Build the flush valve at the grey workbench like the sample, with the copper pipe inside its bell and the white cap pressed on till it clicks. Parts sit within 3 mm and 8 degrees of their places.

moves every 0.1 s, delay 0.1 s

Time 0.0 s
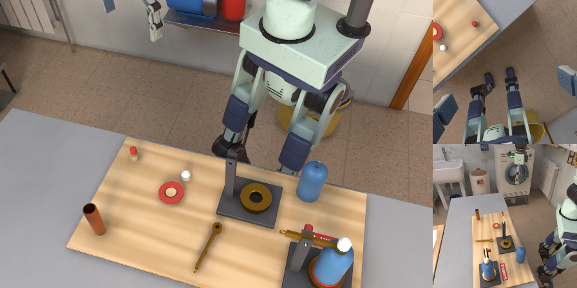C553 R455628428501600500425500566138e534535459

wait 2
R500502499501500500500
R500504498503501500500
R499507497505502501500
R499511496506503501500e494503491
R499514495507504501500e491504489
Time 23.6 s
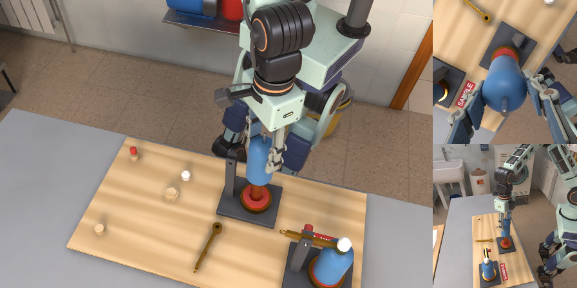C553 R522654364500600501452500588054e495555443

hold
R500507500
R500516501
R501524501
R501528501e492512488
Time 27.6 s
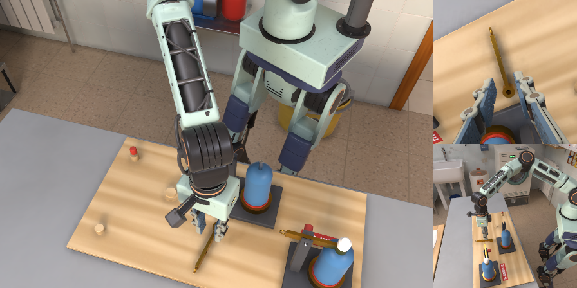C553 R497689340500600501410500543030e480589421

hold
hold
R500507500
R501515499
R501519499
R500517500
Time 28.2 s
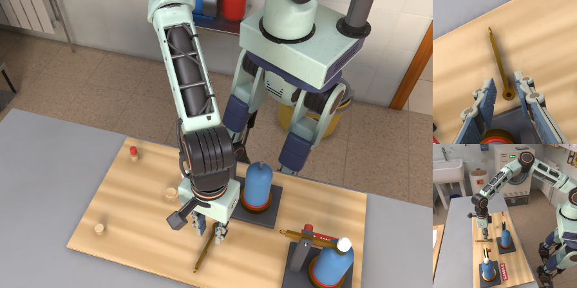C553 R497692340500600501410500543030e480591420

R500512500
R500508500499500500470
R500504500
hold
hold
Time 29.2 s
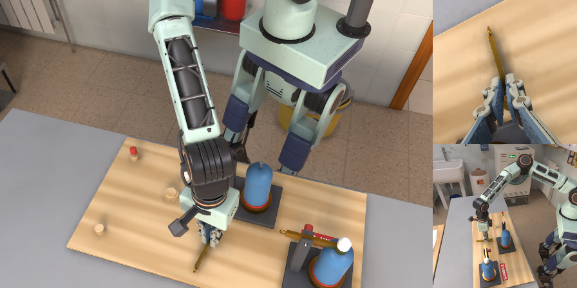C553 R497698340500600500410500544006e479593419

R503470506500518500500e504479509
R506463510500525500500e506471512
R509460514500529500500e509466515
R511459516501532500500e511465517
R511460518501532500500
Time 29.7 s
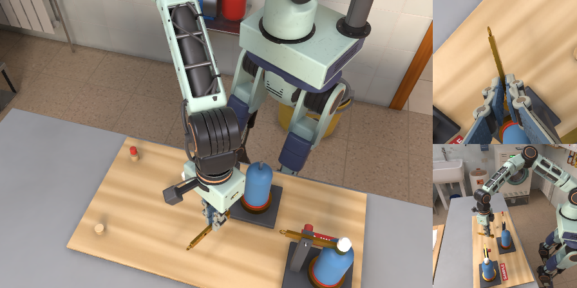C553 R499682344500600500432500573006e482581425

R511460519501532499500
R512461520500532499500
R513463521500532500500e519467522
R515466523501532500500e521468524
R516471525501530500500e524470524
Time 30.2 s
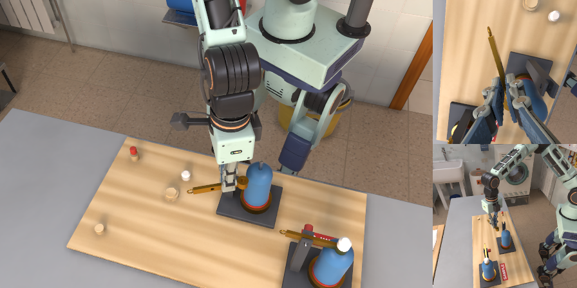C553 R506661355500600500485500599006e491561436

R516482523501525500500
R515493520501519499500
R511501514501511499500
R506504508
R502503503500501500500
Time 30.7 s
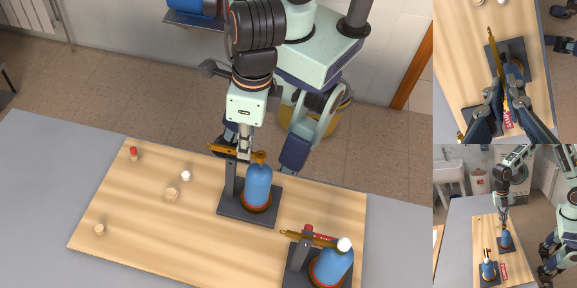C553 R514653366500600500526500596006e501549446

hold
hold
R500503499
R500507499
R500509500
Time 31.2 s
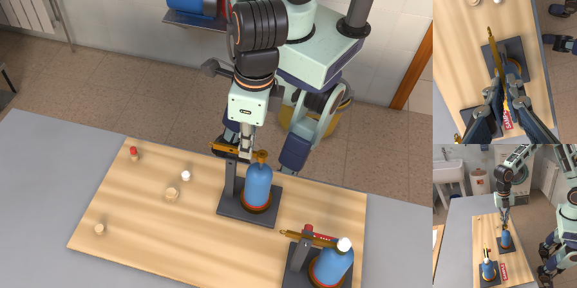C553 R514655367500600500527499596006e502549446

R500508500
R500508500
R500508500e494504497
R500508500
R500508500
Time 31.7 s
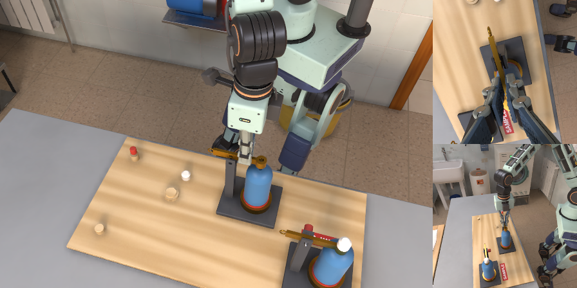C553 R515659367500600500527500596006e500551444

R501507500
R500506500
R500504500
hold
R500500500
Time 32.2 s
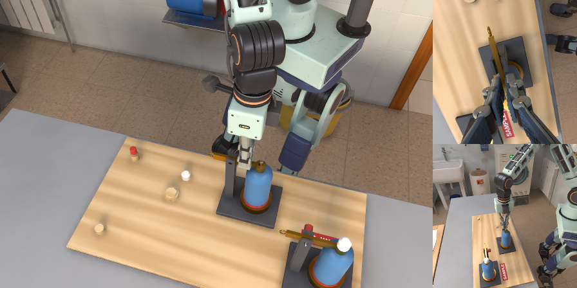C553 R515663367500600500527500596006e499552443

hold
R500500500500500499514
hold
R500501500500500500500
hold
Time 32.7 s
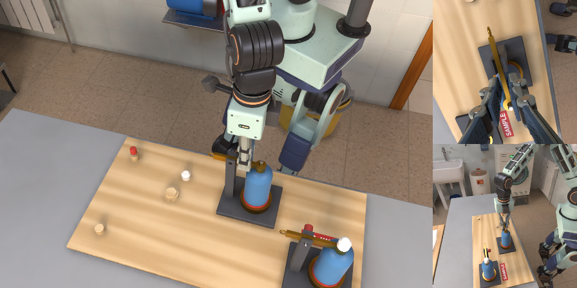C553 R515663367501600500527499596019e499552443

R500498500
R499490500
R498482501499501499516
R490480506496503495500
R479483512494504491500e488497535
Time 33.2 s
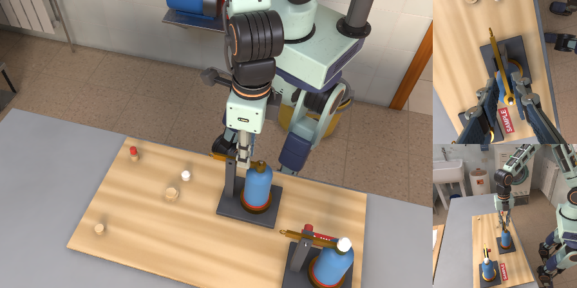C553 R514658367502600499528500596026e500551445

R467490518493506487500e477505544
R458497522492507485500e470512550
R455504525491507484500e465521551
R455509525490507483500e463530550
R456514524490508483500e463537547
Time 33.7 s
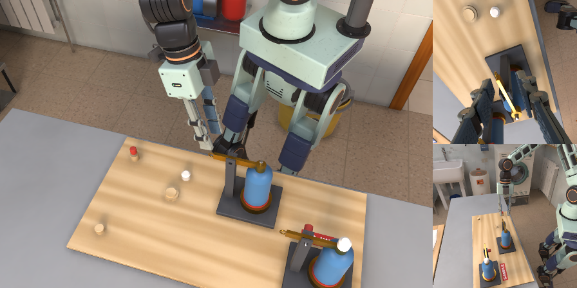C553 R494655378526595482540506591036e488554469

R455518524491508484500e465543545
R457520523491508484500e468549541
R458522522491507484500e473552537
R458524522490507484500e477555533
R458525521490508485500e481557529
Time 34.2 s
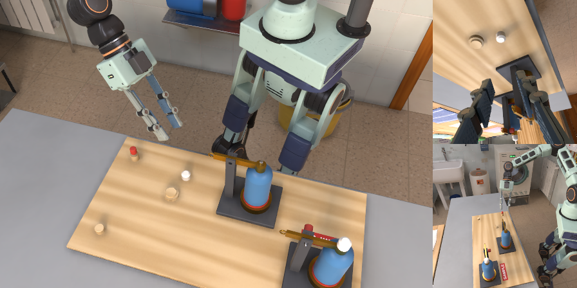C553 R470665390550577461555507583036e470579492

R460525521491508485500e485556522
R460526522491508484500e488558517
R461526520491507484500e491558510
R463527520491507485500
R470525516493506488500
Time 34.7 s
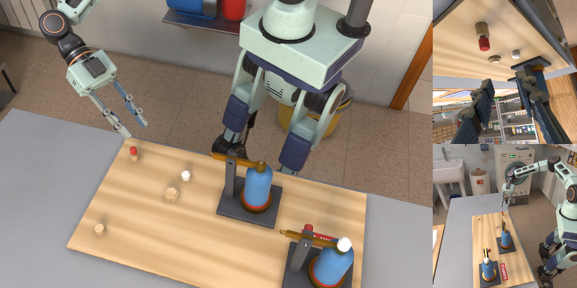C553 R448679402563551441568503574036e462611504

R477521511495505491500
R486515505497503495500
R494510501
R498505500
hold
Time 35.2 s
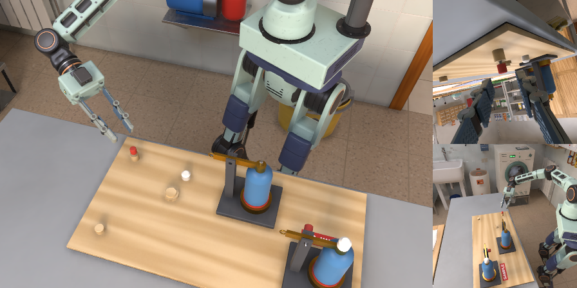C553 R439688406564538433572499569036e460628501

R500500500
hold
R501501499
R505504493
R510507487
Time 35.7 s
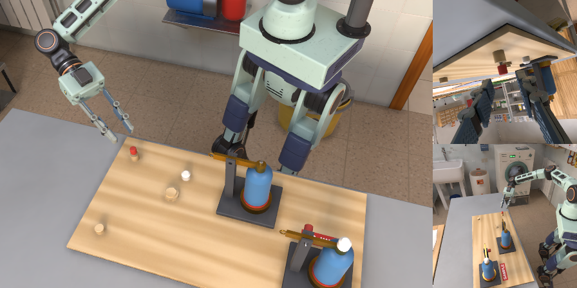C553 R439688406564539434572499569036e460628501

R514508484e500505499
R514508485e499505498
R510506489e500502499
R507504493500500500471e500503500
R504502496
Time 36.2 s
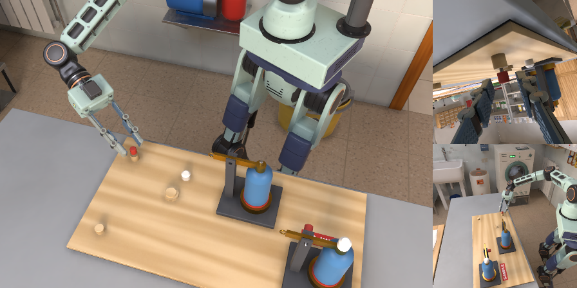C553 R446692398564539434572499569036e460629500

hold
hold
hold
hold
R500499500
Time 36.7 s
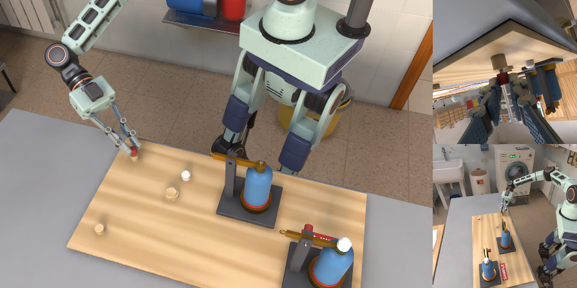C553 R446693398564539434572499569014e460630500

R500491500
R500482500500499501500
R504479500497497505500
R510480499493493509500
R520482497489489513500
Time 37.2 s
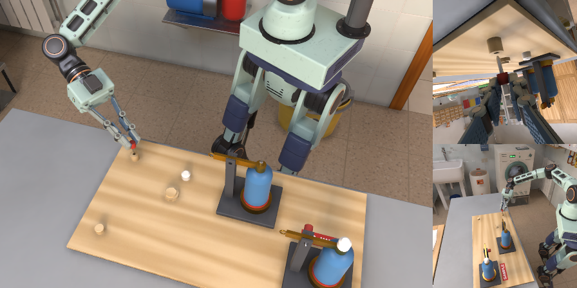C553 R448686398564540435570505572014e460625501

R528484495486486518500e505493513
R534486494485484521500e505495513
R536488494484483522500e505495512
R537489493483483522500e505494511
R536489494483483521500e505497511
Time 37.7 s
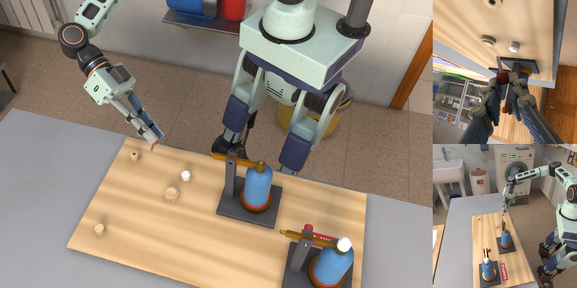C553 R465678395565548441538547580014e462621508

R537489494484483521500e504496508
R537489493484483522500e504496508
R537489493484483522500e504496508
R537489494483483522500e503498505
R536490494483483522500e503497505
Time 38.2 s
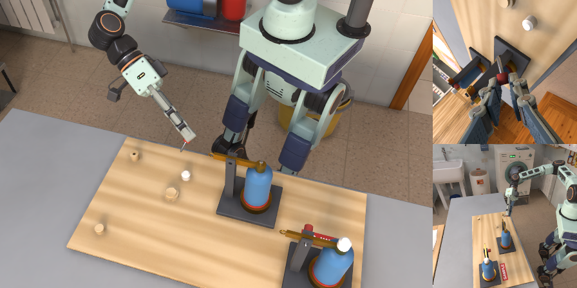C553 R485672391562557446487575565014e465618513

R536490493484483521500e501496501
R537489492484483521500e500497499
R534490493485484520500
R530492494486486517500
R523494494490490513500
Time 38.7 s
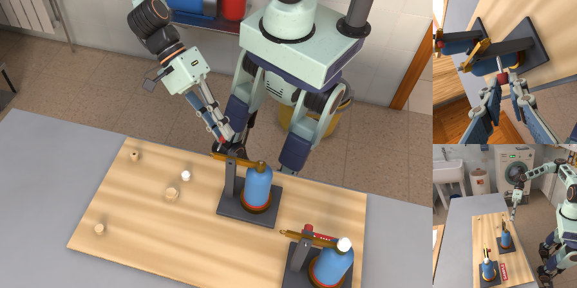C553 R504667388554565446441575530014e465615514

R515496494494494507500
R509497495
R503499497
R501500499
hold
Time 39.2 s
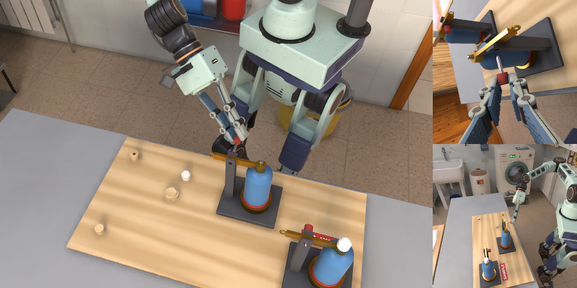C553 R510665385552565445432571520014e465612511

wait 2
R499501498500500501500
R499501496
R499501494
R499501494
R498501495
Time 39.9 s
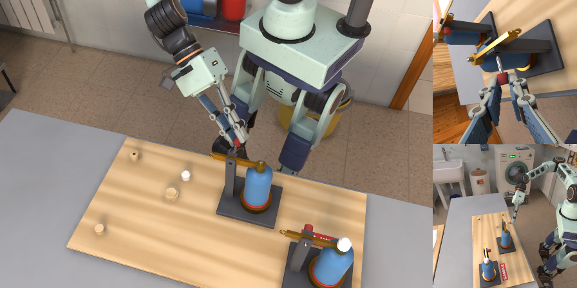C553 R510666384552565445432571520014e464612509

R498500495
R498500494e497504495
R498500494
R498500495
R499500495
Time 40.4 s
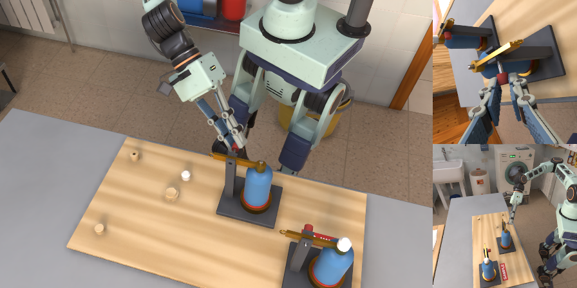C553 R509666381552565445432570520014e462613506

R499500495
R499500494
R498500494
R498500495
R499500497
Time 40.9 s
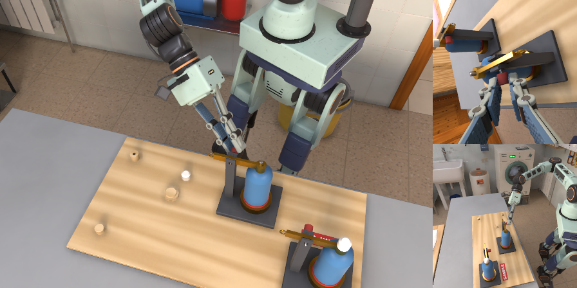C553 R508666378552565445432570520014e461613503

hold
hold
R500500500500500500516
hold
hold
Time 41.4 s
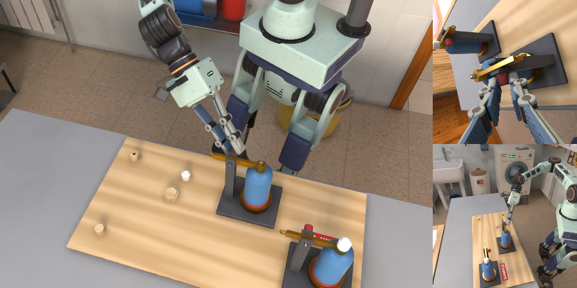C553 R508666377552565445432570520019e461612503

hold
hold
R498497505
R496493511501500501512
R490491515505500504500
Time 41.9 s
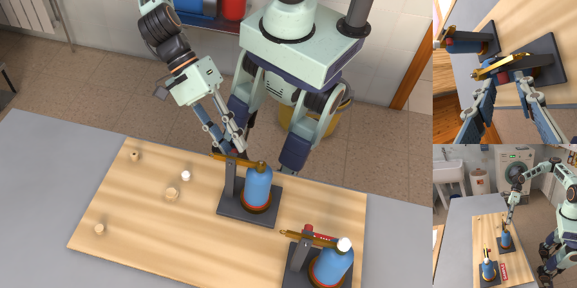C553 R507665378552566445432570520030e461612503

R483492514509501508500
R476499511513502511500e506460489
R471510509516502513500e504461479
R468523506519502516500e503459466
R469533504521502518500
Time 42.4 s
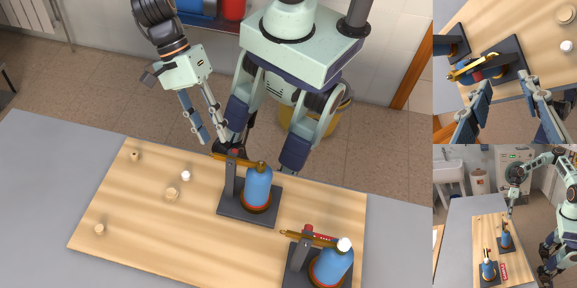C553 R495666385536584460421550535042e464596501

R471538500522503518500
R474539496521503518500e505472432
R480535493518502517500e505484435
R487527493514502514500
R493519496509501509500
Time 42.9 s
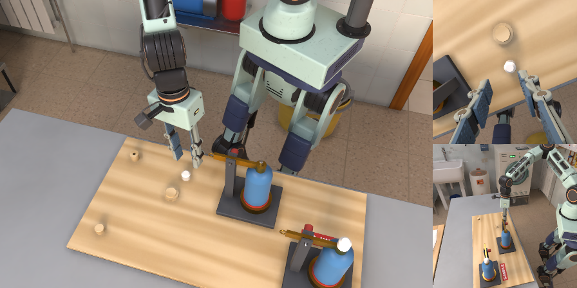C553 R482685383506600494414508550042e466580470

R497513498505500505500
R500508500
R501503500
hold
hold
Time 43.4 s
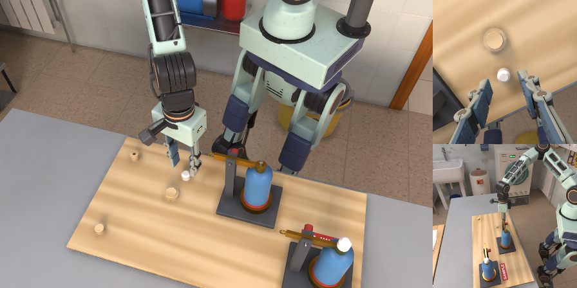C553 R481690382499600501414499550042e468580459

R501507500
R501514499
R501516499
R500515499e495510496
R500512500
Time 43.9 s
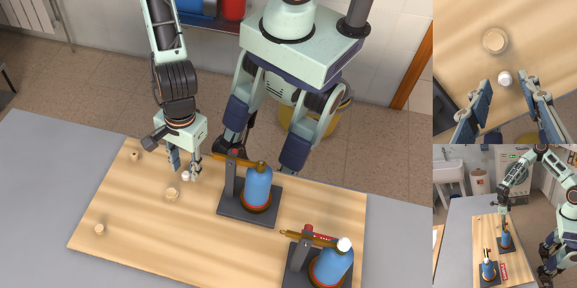C553 R481695382500600501414499550042e467582457

R500509500
hold
hold
hold
R500500500500501500469
hold
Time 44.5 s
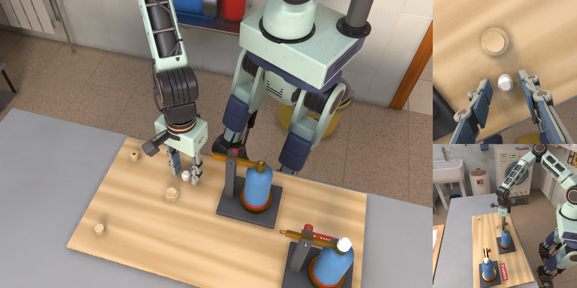C553 R481698382500600501414499550042e466584456

hold
hold
hold
hold
R500495500
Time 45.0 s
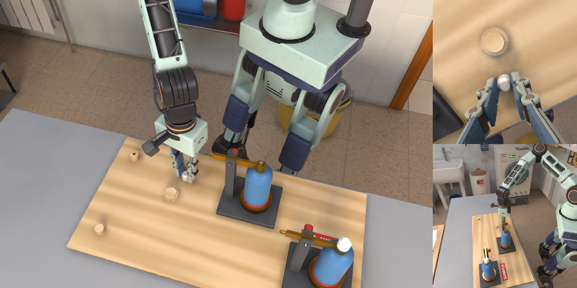C553 R481698382500600501414499551021e466584456

R500486500
R503475502
R507464503e509481513
R512458504e511479515
R517456505e513476514
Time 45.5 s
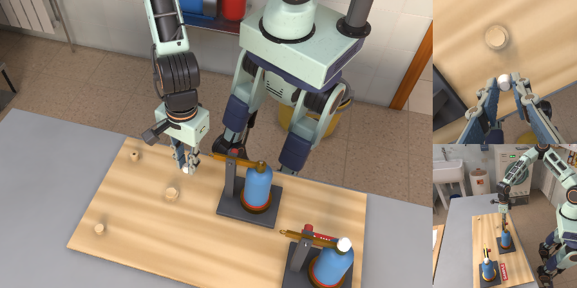C553 R483688383499600500414499551021e468578460

R520456505e515476511
R522457502e516477509
R526459497e516480503
R529462491e514483495
R532467484e513486486
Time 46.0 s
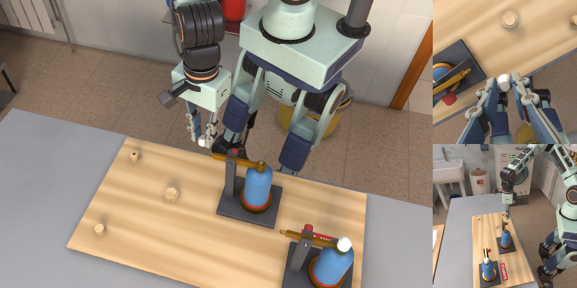C553 R494664384499600500414499551021e477565465

R535476478e512491477
R537485473e512495469
R537493470e512498465
R533499473e510501467
R526503478
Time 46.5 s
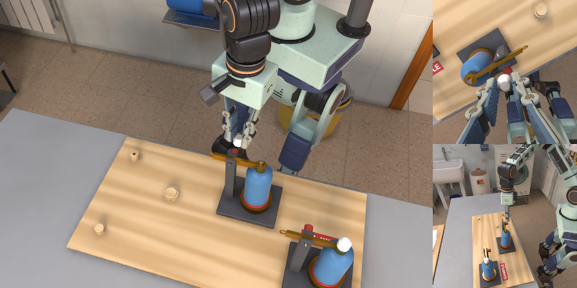C553 R513653372499600501414499551021e484561451

R517505485
R510504491
R505503496
R502502499
hold
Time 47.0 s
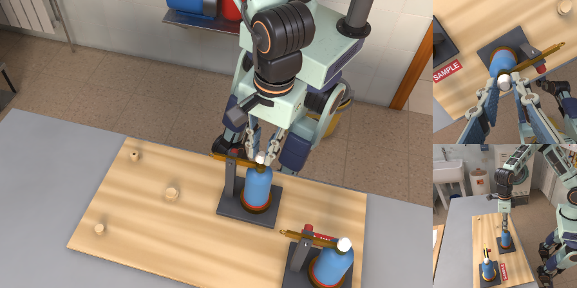C553 R522654364499600501414499551021e487562441

R500500500
hold
R500501500
R501504501499500500500
R501506501
R500506501
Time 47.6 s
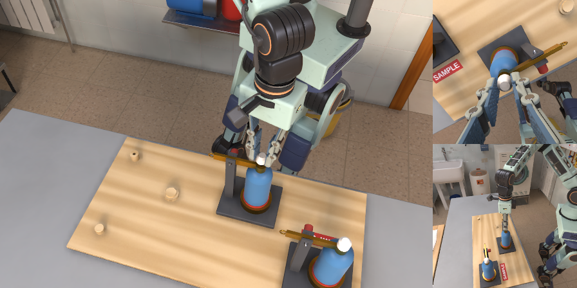C553 R522656365499600500414499551021e487562442

R500506500
R500506500
R500504500
R500502500
hold
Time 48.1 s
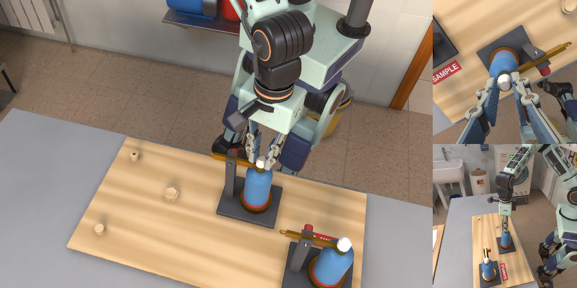C553 R522658365499600500414500551021e487562441

hold
R500501500500500500510
R500501500500500500508
hold
hold
R500497500
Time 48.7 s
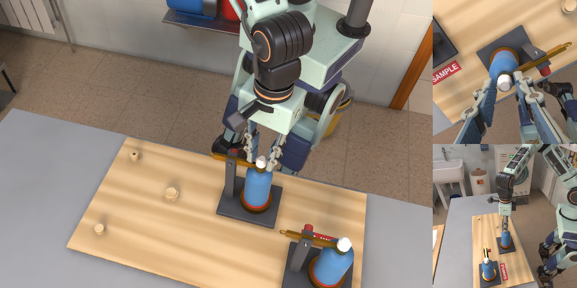C553 R522659365499600500414500551029e487563441

R500492500
R500489500e499499503
R500490500
R499493499
R500496499
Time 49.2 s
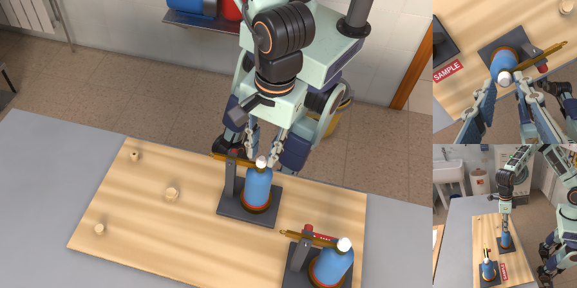C553 R522655365499600500414500551029e487562442

hold
hold
R500500500500500500471
hold
hold
hold
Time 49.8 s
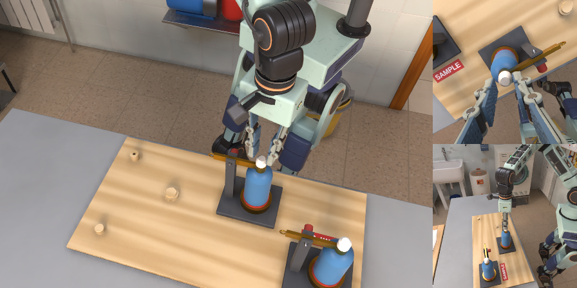C553 R522654365499600500414500551021e487562442

hold
hold
R500502500
R500504500
R500507500
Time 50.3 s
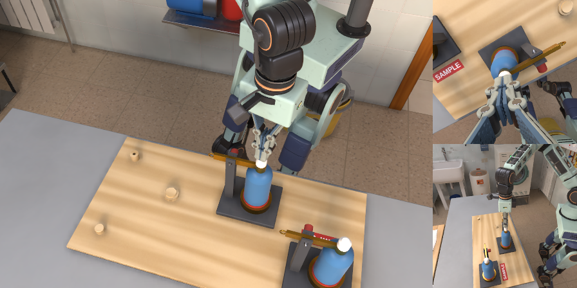C553 R522654365499600500414500551000e487562442

R500510500
R500511500
R500513500
R499516500
R499517501
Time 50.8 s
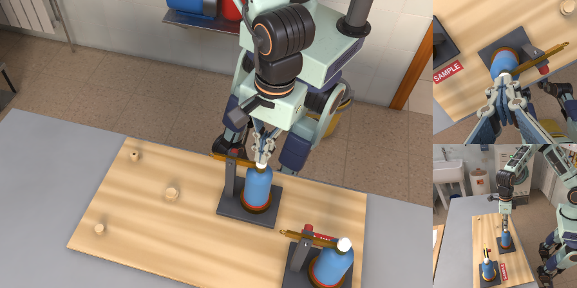C553 R522656364499600499414500551000e487562441

hold
hold
R500509501
R500500501502500499540e498502502
R501485503501500499540e500497506
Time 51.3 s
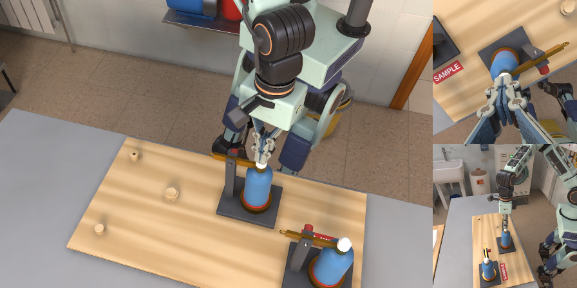C553 R522656365499600499414500551000e487562441

R501469505500500500540e504490512
R503460509500500500540e508485516
R504463512500500500540e508486517
R504471513500500500540
R504481513501500500532
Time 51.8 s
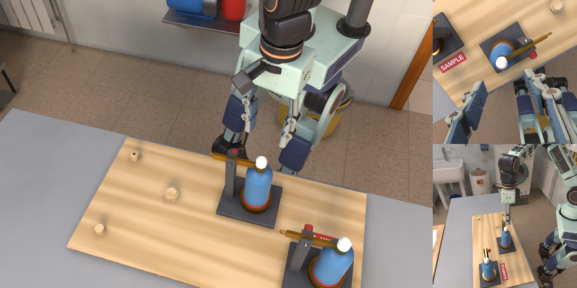C553 R523640369500600499414500551065e490557449

R503489510
R502494507
R500497504
R500499501
hold
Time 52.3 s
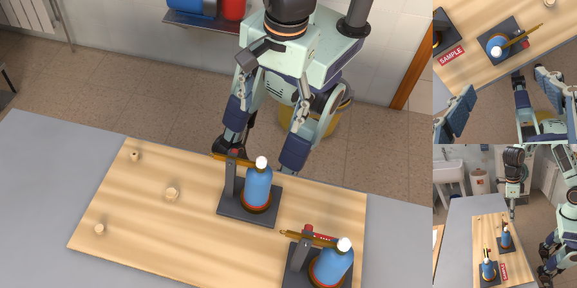C553 R524635373500600500414500551090e491554454

hold
hold
hold
hold
hold
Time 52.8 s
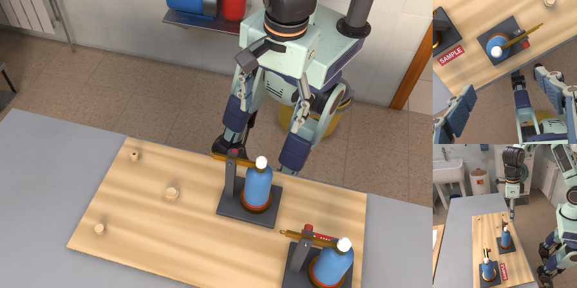C553 R525635373500600500414500551090e491554453

hold
hold
hold
hold
hold
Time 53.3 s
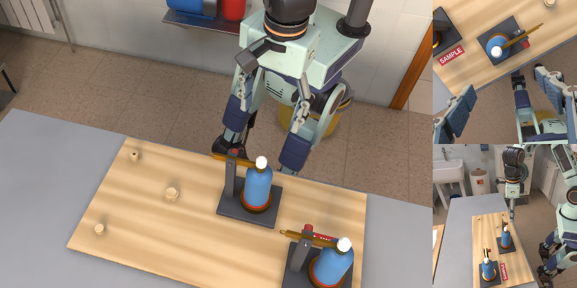C553 R525635373500600500414500551090e491554453

done
